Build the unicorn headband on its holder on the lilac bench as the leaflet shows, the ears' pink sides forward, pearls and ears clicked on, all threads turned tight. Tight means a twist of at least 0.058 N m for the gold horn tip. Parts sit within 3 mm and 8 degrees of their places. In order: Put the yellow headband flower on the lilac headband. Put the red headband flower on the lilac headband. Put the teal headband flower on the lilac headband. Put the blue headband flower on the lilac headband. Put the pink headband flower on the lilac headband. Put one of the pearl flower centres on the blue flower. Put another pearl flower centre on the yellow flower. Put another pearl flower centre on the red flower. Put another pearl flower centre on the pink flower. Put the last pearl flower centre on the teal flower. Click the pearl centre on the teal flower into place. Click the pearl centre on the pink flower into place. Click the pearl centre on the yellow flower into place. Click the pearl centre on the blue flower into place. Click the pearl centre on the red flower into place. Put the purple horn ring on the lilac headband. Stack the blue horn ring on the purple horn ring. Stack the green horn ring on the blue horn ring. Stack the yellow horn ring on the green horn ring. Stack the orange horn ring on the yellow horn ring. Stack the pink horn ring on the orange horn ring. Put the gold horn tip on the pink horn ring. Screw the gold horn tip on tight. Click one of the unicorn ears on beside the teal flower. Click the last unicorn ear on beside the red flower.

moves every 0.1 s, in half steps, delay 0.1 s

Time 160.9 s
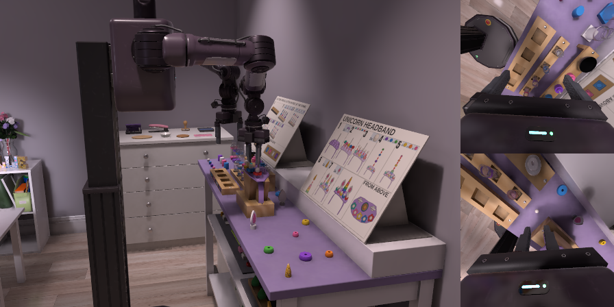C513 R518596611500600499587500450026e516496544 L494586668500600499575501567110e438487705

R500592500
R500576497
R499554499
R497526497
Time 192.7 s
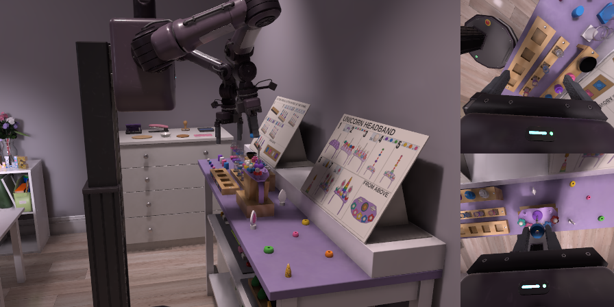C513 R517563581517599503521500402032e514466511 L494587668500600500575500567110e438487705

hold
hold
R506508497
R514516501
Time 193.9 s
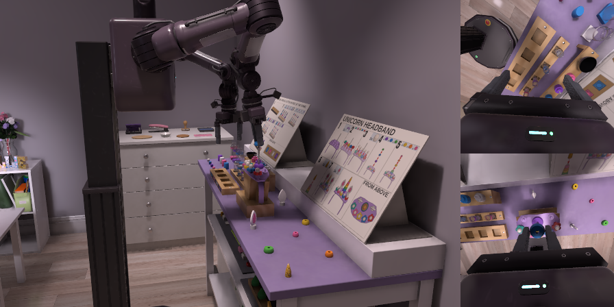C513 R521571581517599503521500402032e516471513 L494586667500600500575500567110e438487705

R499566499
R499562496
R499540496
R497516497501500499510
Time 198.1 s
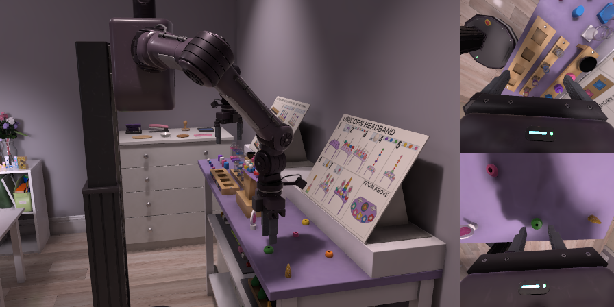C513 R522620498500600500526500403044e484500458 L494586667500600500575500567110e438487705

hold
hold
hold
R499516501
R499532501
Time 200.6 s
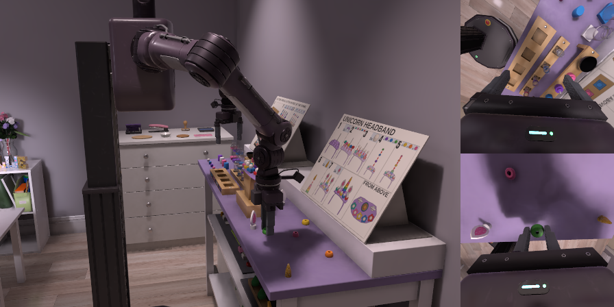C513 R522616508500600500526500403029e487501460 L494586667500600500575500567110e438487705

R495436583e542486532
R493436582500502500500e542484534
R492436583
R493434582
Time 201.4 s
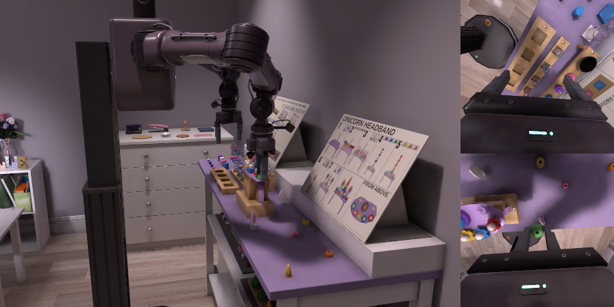C513 R520588545500600500524500403029e504494476 L494586667500600500575500567110e438487705

R492436583e537424580
R493436582500502500500e529426585
R495436580e519428583
R494436579e512446578
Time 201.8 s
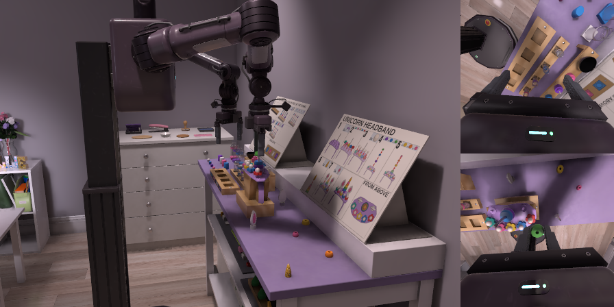C513 R519574564500600500522500403029e513479493 L494586667500600500575500567110e438487705

R494442573500502500500e505456568
R494452562e499456564
R498478542e499474547
R496504522e503496527
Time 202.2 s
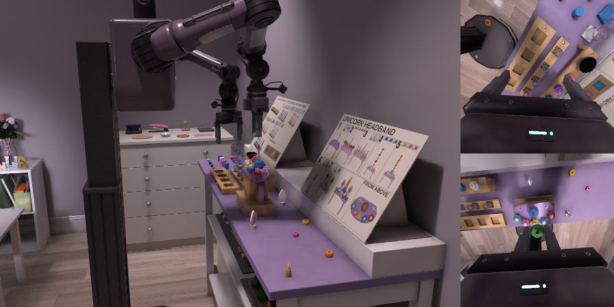C513 R519563578500600499521499402029e514467509 L494586668500600500575500567110e438487705

R498510507
hold
hold
hold
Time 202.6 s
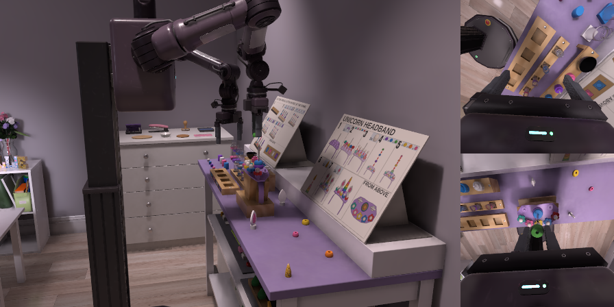C513 R519564581500600499521499402029e514466513 L494586667500600500575500567110e438487705

hold
hold
R497500497
R497500494
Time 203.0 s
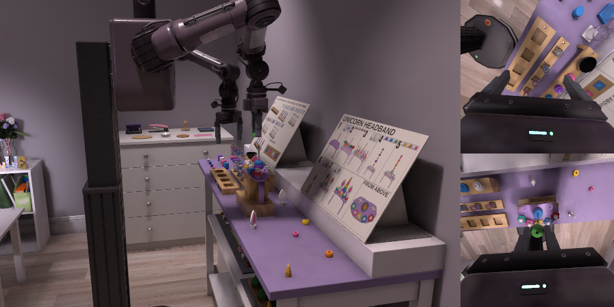C513 R519564581500600499521499402029e514466513 L494586668500600500575500567110e438487705

hold
hold
hold
R503508497
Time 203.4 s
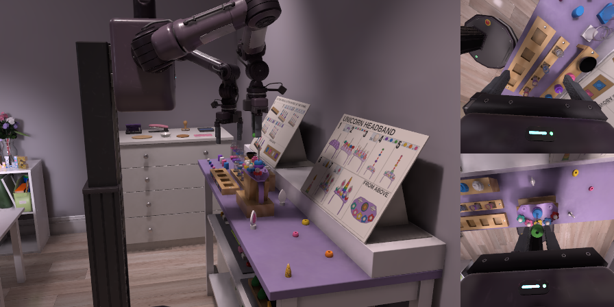C513 R518564581500600499521499402029e514467512 L494586667500600500575500567110e438487705

R507516499
R507518499
R507518499
R504518499
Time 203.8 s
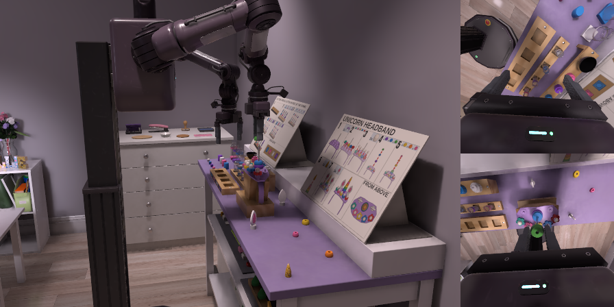C513 R520567581500600499521499402029e515468513 L494586668500600500575500567110e438487705

R500516497
R499514496
R497516497
R497532497
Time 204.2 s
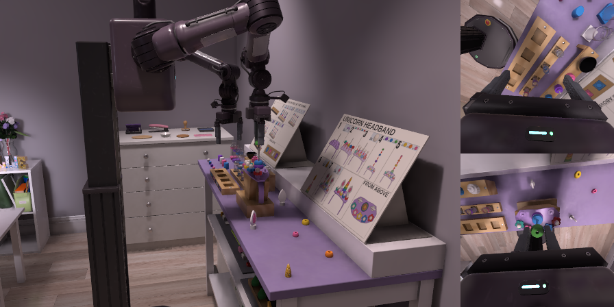C513 R521571581500600499521499402029e516470514 L494586667500600500575500567110e438487705

R497548497
R499552499
R500550497
R499534496
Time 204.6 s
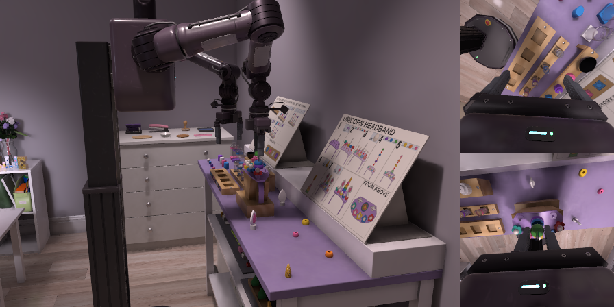C513 R521581581500600499521499402029e517476516 L494586668500600500575500567110e438487705

R497514497501500499510
R497502497501500499508
R497498497
hold
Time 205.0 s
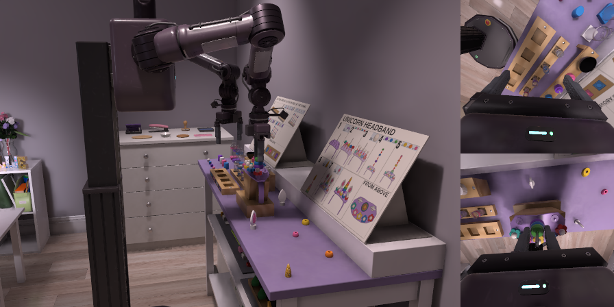C513 R521585581500600500521500402029e518479517 L494586667500600500575500567110e438487705

hold
hold
hold
hold
R497474497e496480501
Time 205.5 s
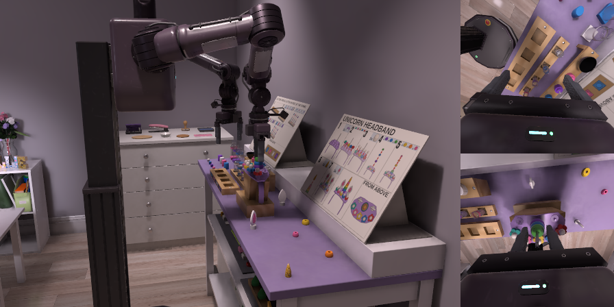C513 R521585581500600500521500402037e518479516 L494586668500600500575500567110e438487705

R499446499500500500503
R499418499
R499404496501504501500
R506416489500518503500
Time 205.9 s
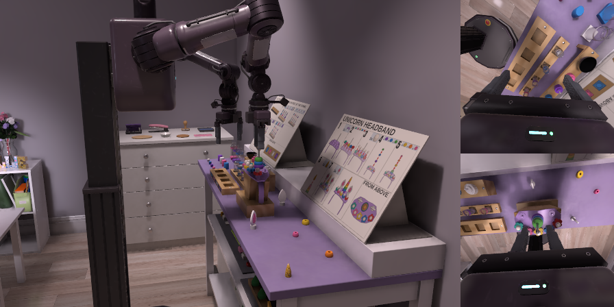C513 R521571581501600500521500402037e516472514 L494586668500600500575500567110e438487705

R511442482500534503500
R517482477500548503500
R521516475498556504500
R524534473498560504500e506526486
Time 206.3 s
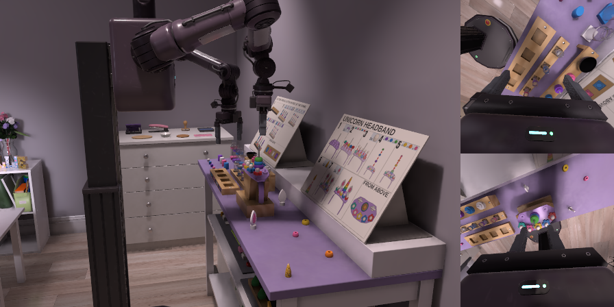C513 R524562578498600500492500400040e514468508 L494586667500600500575500567110e438487705

R524538473500560503500e505526482
R521538473503560503500e504532478
R518538473503560503500
R521538473501560501500
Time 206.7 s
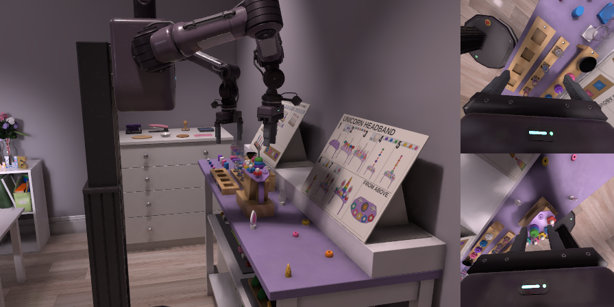C513 R529571572496600502447500415040e515474504 L494586668500600500575500567110e438487705

R522538474501560501500
R524538473504560502500
R524538473504560502500
R522536474503560500500
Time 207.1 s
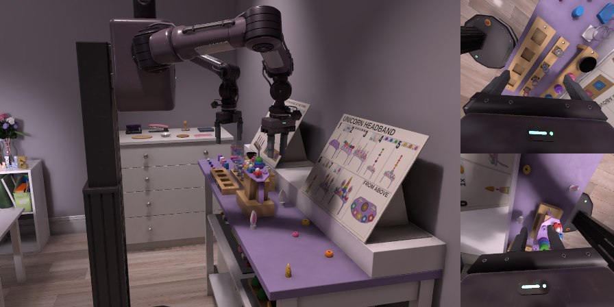C513 R535580566496600506415500448040e515482498 L494586668500600500575500567110e438487705

R522536474503560500500e496526484
R524538476504560502500e495524480
R524538476506560500500
R525538474504560499500
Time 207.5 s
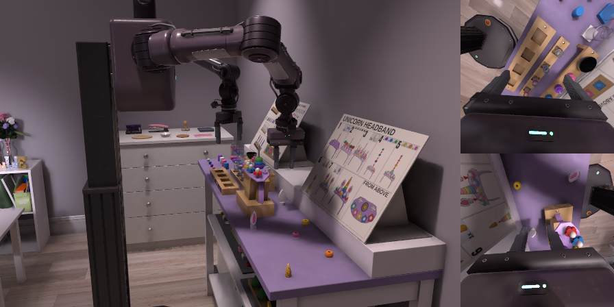C513 R540588561499599510400499492040e514488493 L494586667500600500575500567110e438487705

R524538473503560500500
R524538473504560499500
R524538473503560497500
R525538474503560497500e497522497
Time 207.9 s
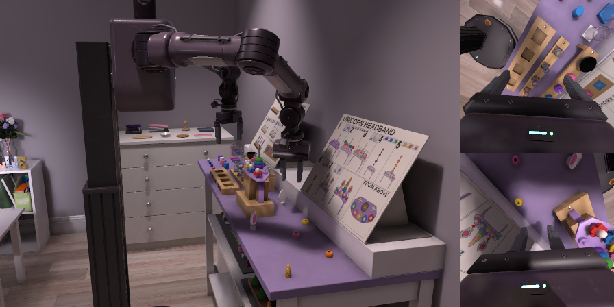C513 R546597555505599512407500538040e512496488 L494586667500600500575500567110e438488705

R525536474503560497500
R527536473503560497500
R524540473503558497500
R522542474502556496500
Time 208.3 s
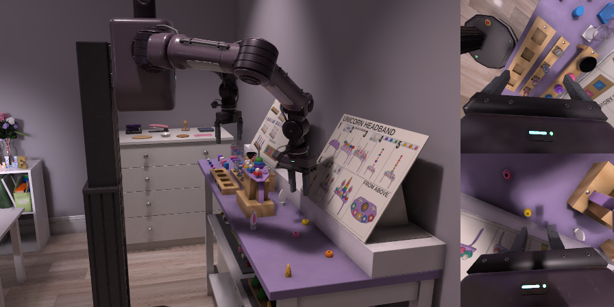C513 R552606550511599510435500576040e510501486 L494586667500600500575500567110e438487705

R518546475502550496500
R512550484501532499500
R505548493501514499500
R500530497
